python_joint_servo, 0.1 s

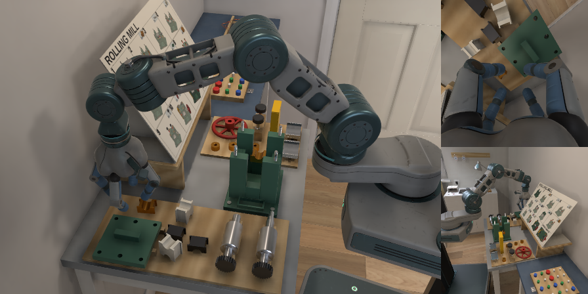R joints -22 -10 41 73 8 67 9, 625 287 122, 1 -6 -100, 96 27 -1, 55, tips 0 -37 158, 37 0 157, 0 37 157, -37 0 157. Torso joints 591. Base. Camera 156 875 849, 30 -71 -63, -92 -39 0
arm.servo_j([-0.381, -0.170, 0.713, 1.280, 0.131, 1.168, 0.161])
arm.gripper.move(0.055)
arm.move_thumb(0.000, -0.037, 0.158)
arm.move_index(0.037, 0.000, 0.157)
arm.move_middle(0.000, 0.037, 0.157)
arm.move_ring(-0.037, 0.000, 0.157)
torso.move(0.591)
base.move(0.000, 0.000, 0.000)

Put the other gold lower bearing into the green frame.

arm.servo_j([-0.437, -0.147, 0.741, 1.218, 0.347, 1.217, 0.356])
